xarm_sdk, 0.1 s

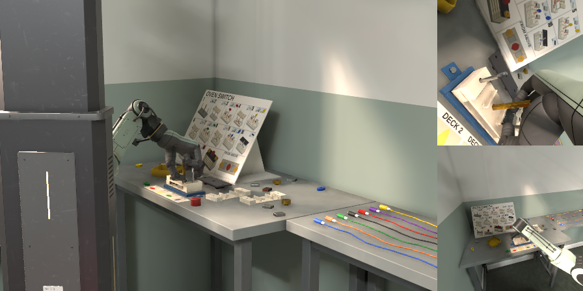R 420 -250 42, -37 -31 -87, 59 -80 3, 11, tips 22 34 129, 23 76 131, 8 53 81, -13 50 72. Base. Camera -1642 -491 545, 98 7 -19, 7 -100 0
arm.set_servo_cartesian([419.9, -250.0, 41.8, 178.0, 28.9, 35.5])
arm.set_gripper_position(81)
arm.move_thumb(22.2, 34.4, 129.1)
arm.move_index(23.4, 75.9, 131.1)
arm.move_middle(8.2, 53.0, 81.3)
arm.move_ring(-13.3, 49.7, 72.1)
base.move(0.0, 0.0, 0.0)

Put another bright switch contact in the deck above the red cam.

arm.set_servo_cartesian([419.9, -250.0, 37.7, 178.0, 28.9, 35.5])
arm.set_gripper_position(56)
arm.move_thumb(22.2, 36.4, 128.1)
arm.move_index(23.7, 72.8, 129.9)
arm.move_middle(8.2, 52.3, 81.0)
arm.move_ring(-13.3, 49.7, 72.2)
